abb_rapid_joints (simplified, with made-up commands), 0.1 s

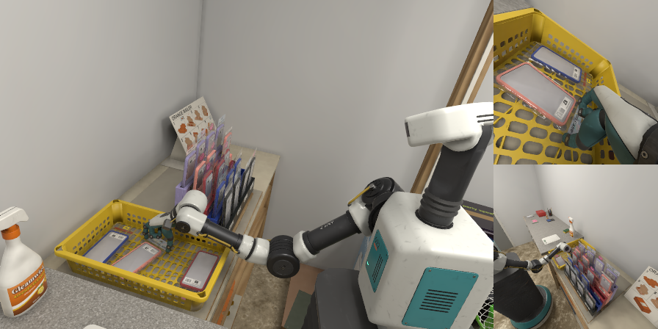R joints 39 2 73 -8 -73 20, 646 -275 875, 4 4 -100, 94 -35 2, 51, tips 15 9 124, 21 42 64, 4 107 125, -10 38 59, -21 38 54. Torso joints 341. Base. Camera 373 567 1650, 2 -89 -45, -99 -9 13
MoveAbsJ [39.0,2.1,73.0,-8.4,-72.6,20.4], v10, fine, tool0;
g_MoveTo 50.6;
Set_thumb [15.4,8.7,124.1];
Set_index [20.6,42.0,63.5];
Set_middle [4.0,106.6,125.4];
Set_ring [-10.3,37.5,58.8];
Set_little [-21.4,37.6,54.2];
Set_torso [341.3];
Set_base [0.0,0.0,0.0];

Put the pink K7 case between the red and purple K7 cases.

g_MoveTo 41.6;
Set_thumb [15.4,14.7,124.1];
Set_index [20.6,41.9,63.5];
Set_middle [4.0,96.6,125.9];
Set_ring [-10.2,37.8,59.1];
Set_little [-20.6,37.4,54.4];
Set_base [0.0,0.1,0.0];
